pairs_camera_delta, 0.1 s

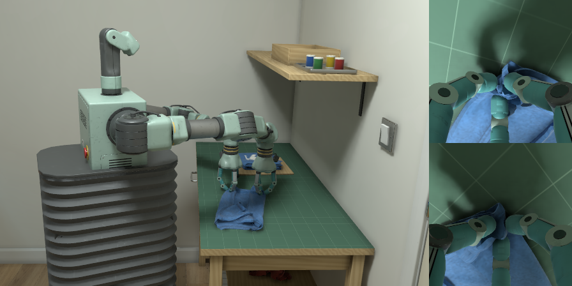R 193 192 1712, -3 96 28, 36 27 -90, 13, tips 0 -14 147, 12 7 147, -13 8 147. L 62 182 1732, -2 96 28, 63 -20 75, 11, tips 0 13 147, 11 -6 147, -13 -9 147. Base. Camera 672, 3 -96 -28

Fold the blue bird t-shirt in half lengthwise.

R: position x=-1 y=+3 z=+2 rotation rx=-0.2 ry=+0.0 rz=+0.0 grip=-13 thumb thumb_x=+0 thumb_y=+5 thumb_z=+0 index index_x=-4 index_y=-2 index_z=+0 middle middle_x=+5 middle_y=-4 middle_z=-1 | L: position x=+1 y=+3 z=+2 rotation rx=+0.1 ry=-0.1 rz=+0.3 grip=-11 thumb thumb_x=+0 thumb_y=-6 thumb_z=+0 index index_x=-5 index_y=+3 index_z=+0 middle middle_x=+4 middle_y=+4 middle_z=+0 | base forward=+0 left=+0 turn_left=+0.0
